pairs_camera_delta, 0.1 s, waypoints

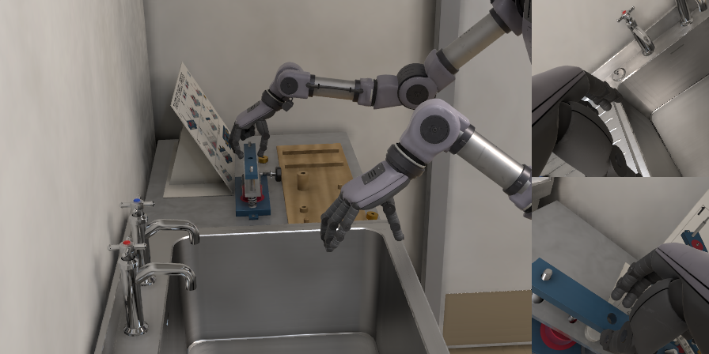R -40 -64 2127, 1 92 38, -100 2 -4, 35, tips 15 22 124, 23 72 126, 5 72 125, -12 43 57, -28 40 51. L 161 97 1342, 3 92 40, 100 -4 3, 96, tips 15 12 123, 26 -105 124, 5 -106 125, -16 -106 122, -40 -102 103. Base. Camera 923, -3 -92 -40

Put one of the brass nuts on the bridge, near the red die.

R: position x=+30 y=-6 z=-14 rotation rx=+0.0 ry=+0.0 rz=-0.1 grip=+10 thumb thumb_x=+0 thumb_y=-5 thumb_z=+0 index index_x=+1 index_y=+5 index_z=+0 middle middle_x=+0 middle_y=+5 middle_z=+0 ring ring_x=+0 ring_y=-1 ring_z=+4 little little_x=+0 little_y=-1 little_z=+4 | L: position x=+0 y=+0 z=+0 rotation rx=-0.1 ry=+0.0 rz=+0.0
